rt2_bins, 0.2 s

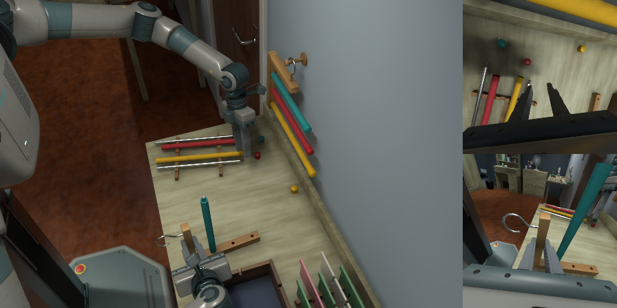R 410 -193 113, -9 89 -45, 99 10 0, 19. L 647 109 86, 0 -24 -97, 28 -93 23, 37. Base. Camera 428 -739 1029, 14 66 -74, 96 -27 -6

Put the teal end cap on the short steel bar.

0 128 128 128 128 128 128 255 142 148 123 143 106 113 182 128 128 128
